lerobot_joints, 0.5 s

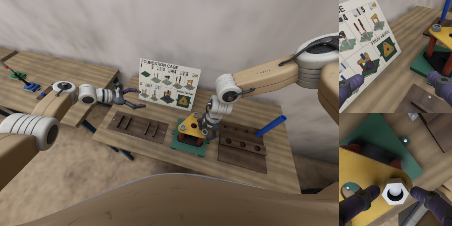R joints 87 22 -124 102 -55 -10 -41, 336 -209 176, 0 0 -100, -88 -47 0, 39, tips 0 -28 146, 0 27 147. L joints 49 15 -20 34 -72 -3 87, 522 109 253, 25 -83 -50, -96 -28 0, 83, tips 0 50 146, 0 -50 146. Torso joints 729. Base. Head -5 57. Camera 86 -6 773, 54 -5 -84, -9 -100 0
{"right_j1.pos": 86.6, "right_j2.pos": 22.3, "right_j3.pos": -124.5, "right_j4.pos": 101.6, "right_j5.pos": -55.1, "right_j6.pos": -10.2, "right_j7.pos": -41.0, "right_grip.pos": 31, "right_thumb_x.pos": 0.0, "right_thumb_y.pos": -28.2, "right_thumb_z.pos": 145.6, "right_index_x.pos": 0.0, "right_index_y.pos": 27.4, "right_index_z.pos": 146.6, "left_j1.pos": 48.8, "left_j2.pos": 14.9, "left_j3.pos": -19.8, "left_j4.pos": 33.6, "left_j5.pos": -72.4, "left_j6.pos": -3.5, "left_j7.pos": 87.3, "left_grip.pos": 66, "left_thumb_x.pos": 0.0, "left_thumb_y.pos": 50.0, "left_thumb_z.pos": 146.0, "left_index_x.pos": 0.0, "left_index_y.pos": -49.5, "left_index_z.pos": 146.2, "t1.pos": 729.4, "forward.pos": 0.0, "left.pos": 0.0, "turn_left.pos": 0.0, "pan.pos": -5.0, "tilt.pos": 57.1}

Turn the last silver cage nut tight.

{"right_j1.pos": 87.0, "right_j2.pos": 22.0, "right_j3.pos": -125.4, "right_j4.pos": 101.3, "right_j5.pos": -54.1, "right_j6.pos": -9.7, "right_j7.pos": -103.1, "right_grip.pos": 31, "right_thumb_x.pos": 0.0, "right_thumb_y.pos": -28.3, "right_thumb_z.pos": 145.6, "right_index_x.pos": 0.0, "right_index_y.pos": 27.6, "right_index_z.pos": 146.6, "left_j1.pos": 49.0, "left_j2.pos": 14.8, "left_j3.pos": -20.0, "left_j4.pos": 33.0, "left_j5.pos": -72.3, "left_j6.pos": -3.2, "left_j7.pos": 87.0, "left_grip.pos": 66, "left_thumb_x.pos": 0.0, "left_thumb_y.pos": 50.1, "left_thumb_z.pos": 146.0, "left_index_x.pos": 0.0, "left_index_y.pos": -49.7, "left_index_z.pos": 146.2, "t1.pos": 730.3, "forward.pos": 0.0, "left.pos": 0.1, "turn_left.pos": 0.0, "pan.pos": -5.1, "tilt.pos": 57.0}
